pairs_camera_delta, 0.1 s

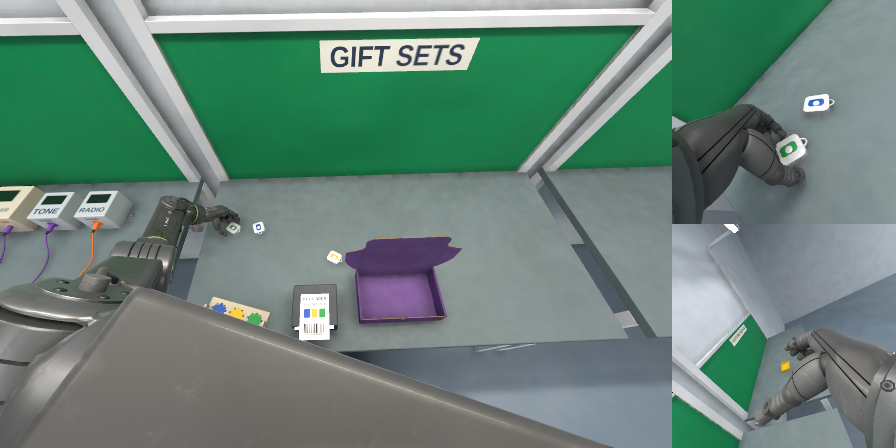R 547 -29 183, 32 -54 78, 94 27 -20, 81, tips 13 -10 103, 18 89 104, 3 90 105, -11 90 102, -24 88 86. L -363 11 853, 20 63 75, -53 71 -46, 32, tips 13 -8 104, 13 -70 106, 5 -37 63, -8 -34 55, -18 -33 50. Base. Head 17 57. Camera 744, 0 -54 -84

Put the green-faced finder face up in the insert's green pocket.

R: rotation rx=+0.1 ry=+0.0 rz=+0.0 | L: position x=+0 y=+1 z=+1 grip=+1 thumb thumb_x=+0 thumb_y=+0 thumb_z=+0 index index_x=+0 index_y=+0 index_z=+0 middle middle_x=+0 middle_y=+0 middle_z=+0 ring ring_x=+0 ring_y=+0 ring_z=+0 little little_x=-1 little_y=+0 little_z=+1 | base forward=+0 left=+0 turn_left=+0.0 | head pan=-0.1 tilt=+0.0
